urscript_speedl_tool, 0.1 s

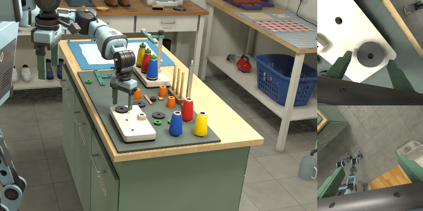R -283 504 1282, 0 100 0, -9 0 -100, 110. L -89 860 1821, 0 100 1, -81 0 58, 74. Base. Camera 936, 3 42 91, 100 -8 0

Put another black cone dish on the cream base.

speedl(in_tool([0.000, 0.000, 0.000, 0.00, 0.00, 0.00]), a=5) # right
rq_move(0) # right
speedl(in_tool([-0.181, 0.026, -0.010, 0.00, 0.00, 0.00]), a=5) # left
rq_move(84) # left
set_base([0.000, 0.000, 0.00])
